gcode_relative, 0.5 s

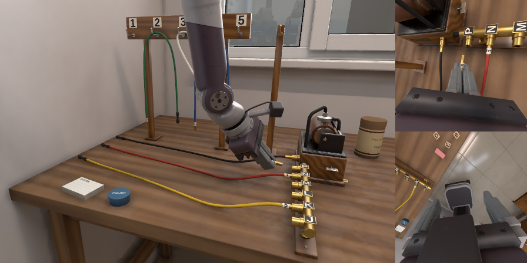R 484 -100 247, 0 0 -100, 0 -100 0, 94. L 574 264 52, 65 -9 -75, -65 -57 -50, 7. Camera 149 -150 307, 46 83 -30, 87 -49 1

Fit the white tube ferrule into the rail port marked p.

T2 G91 G1 X7.7 Y-11.5 Z-8.9 A-6.9 B-7.0 C-4.7 S0.3
